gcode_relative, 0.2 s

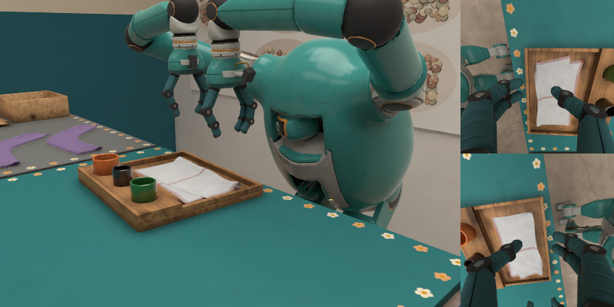R 364 -173 154, -1 1 -100, -98 21 2, 48, tips 0 -33 145, 12 32 147, -12 32 147. L 400 11 143, -4 2 -100, 98 -17 -4, 44, tips 0 31 145, 12 -31 146, -12 -31 146. Base. Camera 995 633 341, -66 -69 -28, -72 69 0

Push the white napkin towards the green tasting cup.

T1 G91 G1 X0.0 Y0.0 Z0.0 A0.0 B0.0 C0.0 S47.6
T2 G91 G1 X21.1 Y10.8 Z-29.7 A0.6 B5.3 C2.4 S45.8
